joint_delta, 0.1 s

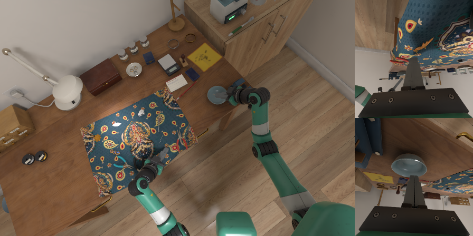R joints 35 53 83 -154 100 153, 531 -440 819, 66 6 -74, -9 100 0, 0. L joints -11 60 52 -139 87 124, 552 -67 781, 21 -70 -68, 96 28 0, 0. Torso joints 95. Base. Camera 353 -63 1697, 28 -17 -95, -74 -66 -10

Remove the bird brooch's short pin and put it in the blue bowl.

R508501491493489503502 B500500500
